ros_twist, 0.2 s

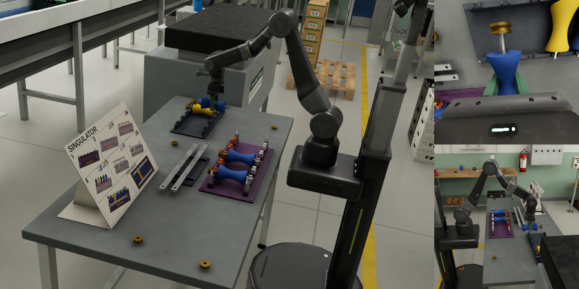R 579 -138 129, 0 0 -100, 0 -100 0, 34. Base. Camera 82 1790 916, 21 -87 -44, -96 -28 9

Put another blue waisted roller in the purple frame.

twist: {linear: {x: -0.179, y: 0.164, z: -0.003}, angular: {x: 0.00, y: 0.00, z: 0.00}}
gripper: {position: 0.025}
cmd_vel: {linear: {x: 0.000, y: 0.000}, angular: {z: 0.00}}
